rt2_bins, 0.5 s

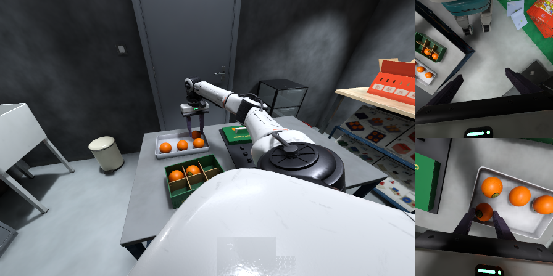R 444 -635 49, 0 0 -100, 67 74 0, 53. L 438 47 440, 0 0 -100, 0 100 0, 128. Base. Head -64 35. Camera 108 -79 475, 35 -73 -58, -90 -43 0

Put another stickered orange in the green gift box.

0 124 132 180 124 132 128 154 128 128 128 128 128 128 0 128 128 128 128 128
